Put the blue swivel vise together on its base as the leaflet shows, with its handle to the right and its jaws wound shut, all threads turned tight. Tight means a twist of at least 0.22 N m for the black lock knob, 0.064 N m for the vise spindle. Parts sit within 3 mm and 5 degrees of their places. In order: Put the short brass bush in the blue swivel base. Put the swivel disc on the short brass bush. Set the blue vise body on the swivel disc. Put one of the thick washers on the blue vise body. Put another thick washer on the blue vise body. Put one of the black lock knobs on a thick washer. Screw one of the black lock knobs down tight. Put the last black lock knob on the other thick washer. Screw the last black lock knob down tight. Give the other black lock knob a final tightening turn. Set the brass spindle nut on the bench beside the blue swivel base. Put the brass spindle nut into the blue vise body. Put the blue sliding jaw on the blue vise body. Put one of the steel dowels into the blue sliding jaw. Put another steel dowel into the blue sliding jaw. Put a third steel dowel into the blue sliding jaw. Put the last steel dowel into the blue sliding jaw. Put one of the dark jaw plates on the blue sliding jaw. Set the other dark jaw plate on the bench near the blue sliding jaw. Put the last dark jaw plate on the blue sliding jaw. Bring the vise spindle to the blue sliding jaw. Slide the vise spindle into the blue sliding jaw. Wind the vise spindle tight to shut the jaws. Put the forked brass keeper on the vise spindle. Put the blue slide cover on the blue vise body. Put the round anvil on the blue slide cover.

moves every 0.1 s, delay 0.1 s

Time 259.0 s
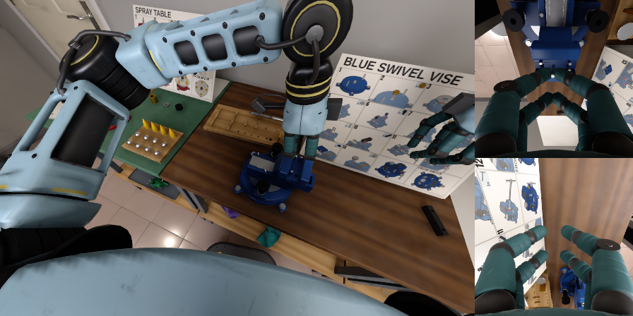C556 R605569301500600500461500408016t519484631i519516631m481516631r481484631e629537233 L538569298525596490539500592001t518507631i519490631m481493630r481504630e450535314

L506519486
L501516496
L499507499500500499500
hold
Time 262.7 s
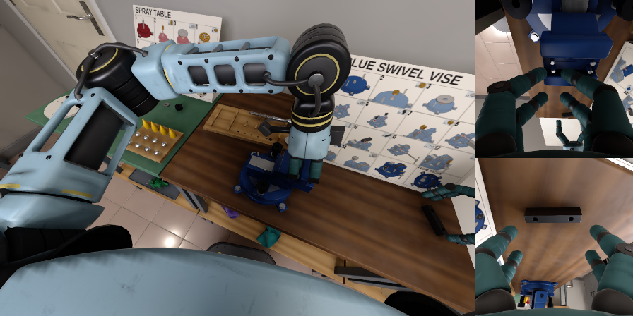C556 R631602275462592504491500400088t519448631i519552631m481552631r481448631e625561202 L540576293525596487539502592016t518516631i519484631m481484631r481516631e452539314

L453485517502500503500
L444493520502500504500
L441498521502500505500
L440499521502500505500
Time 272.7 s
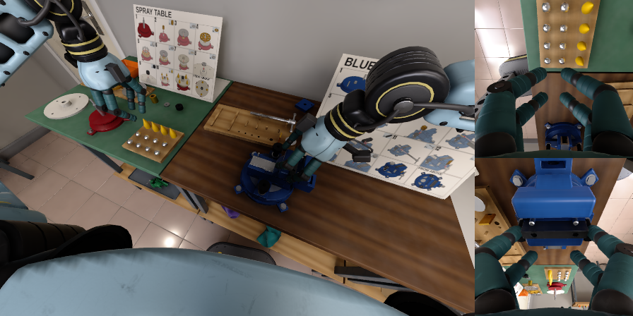C556 R534580303468594514461500408076t519455631i519547631m481530630r481469630e618523256 L433569333501600500539500592016t518516631i519484631m481484631r481516631e386545280

Rt500495500i500505500
Rt500501500i500498500m500510500r500490500
R501495499
R501486499
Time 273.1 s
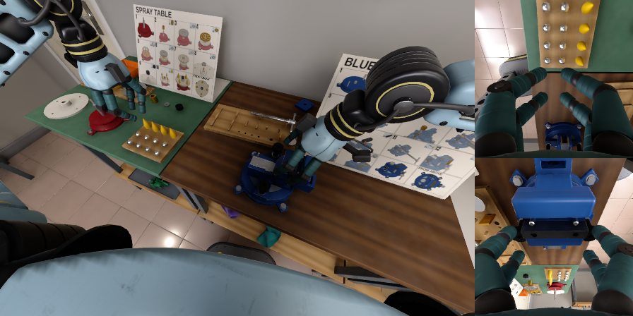C556 R534580303468594514461500408091t519447631i519554631m481548631r481451631e618523256 L433569333501600500539500592016t518516631i519484631m481484631r481516631e386545280

R504477499
R509471500501501501500m500501500
R521475501501502501500t500512500i500489500m500489500r500511500
R538485504501504502500i500488500e517512473
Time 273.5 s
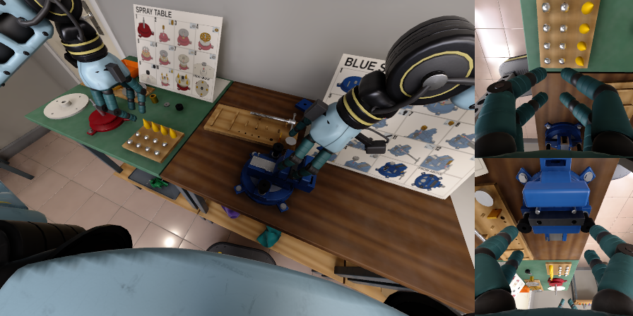C556 R536571303467593515460501408086t519449631i519551631m481550631r481450631e618522254 L433569333501600500539500592016t518516631i519484631m481484631r481516631e386545280

R552496506501505503500t500511500i500488500m500489500r500511500e522522465
R559502506502505503500t500512500i500489500m500489500r500511500e522528462
R561505504502506503500t500512500i500488500m500489500r500512500e519531462
R561508501502507504500t500512500i500488500m500488500r500512500e516534460
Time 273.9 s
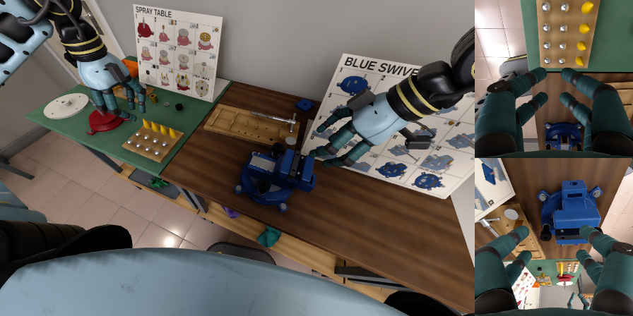C556 R554569306464592519455501411057t519465631i519537631m481537632r481463631e625529242 L433569333501600500539500592016t518516631i519484631m481484631r481516631e386545280

R559512494503508504500t500510500i500488500m500488500r500512500e512537456
R557517486504509505500t500505500i500495500m500494500r500506500
R552523477505509505500t500504500i500494500m500494500r500506500
R547527469506509506500t500503499i500496499m500495499r500505499
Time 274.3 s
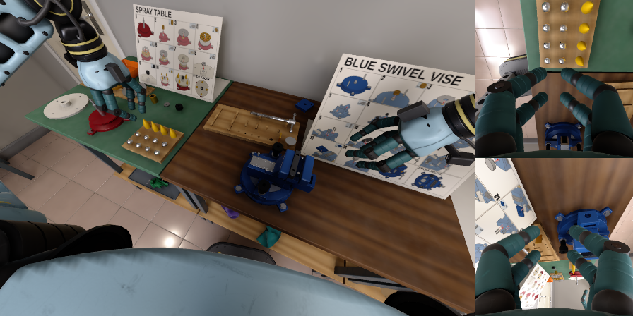C556 R573573304461589525447501415035t519475631i519527631m481526632r481474632e630543226 L433569333501600500539500592016t518516631i519484631m481484631r481516631e386545280

R541530464506509507500t500508498i500489497m500489497r500511497
R538532461506510508500t500501500i500498500m500499500r500501500e472552434
R535532461506510508500m500501500e463549439
R533531462506509507500e458542446
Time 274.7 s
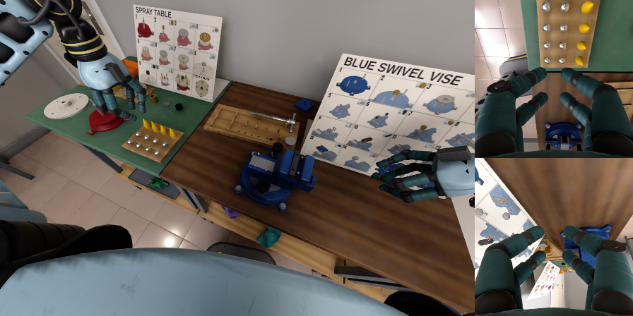C556 R591584292456581538436501423024t519480630i519520630m481519630r481480630e625562202 L433569333501600500539500592016t518516631i519484631m481484631r481516631e386545281

R528527467505507506500e461530457
R522521474503505505500t500499500e470520471
R514513483501503503500
hold
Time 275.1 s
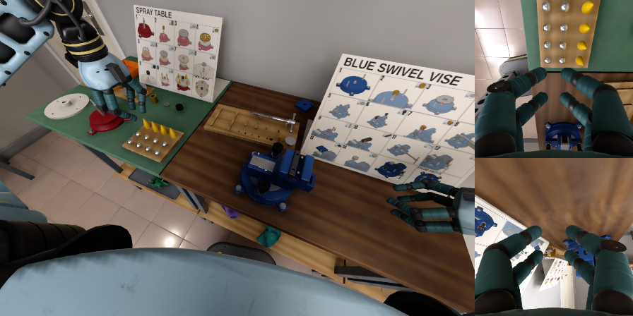C556 R601593281453574547430500429028t519478631i519522631m481522631r481478631e612575185 L433569333501600500539500592016t518516631i519484631m481484631r481516631e386545281

R502502496500501500500
hold
R500500499
hold
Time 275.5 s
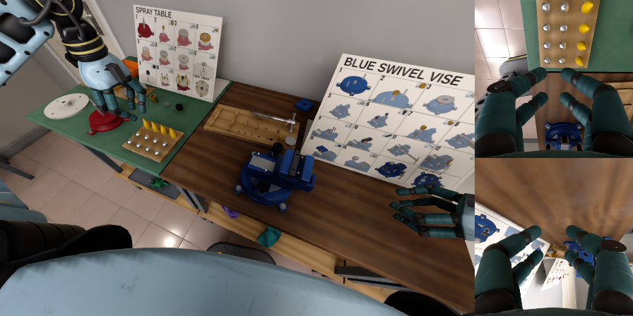C556 R602594280453574548429500430028t519478631i519522631m481522631r481477631e609576183 L433569333501600500539500592016t518516631i519484631m481484631r481516631e386545281

B499497501
B496489505
B493478512
B489466517
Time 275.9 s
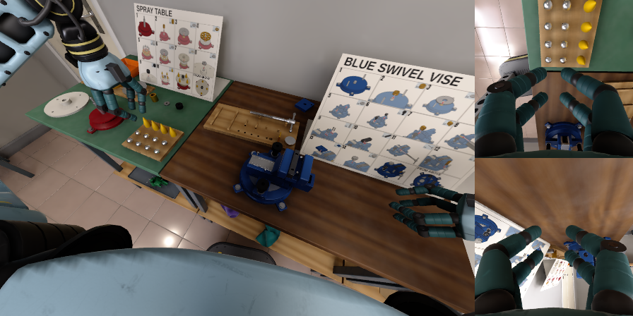C556 R602594280453575547429500430028t519478631i519522631m481522631r481477631e609576182 L433570333501600500539500592016t518516631i519484631m481484631r481516631e387545281

B486456522
B484449525
B483444528
B481441530
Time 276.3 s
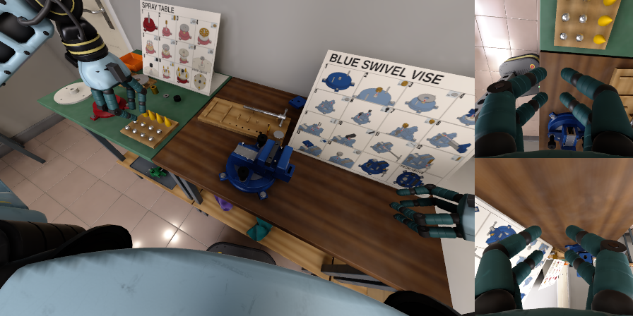C556 R602594280453574548429500430028t519478631i519522631m481522631r481477631e606576183 L433569333501600500539500592016t518516631i519484631m481484631r481516631e384545284

B481440531
B482442529
B483446527
B485452524
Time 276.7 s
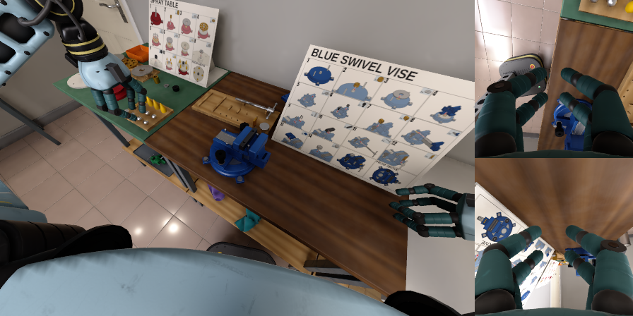C556 R601595280453574548429500430028t519478631i519522631m481522631r481477631e606576184 L433569333500600500539500592016t518516631i519484631m481484631r481516631e384545284

B488461520
L497501501500500500500 B491471514
B494482509
hold
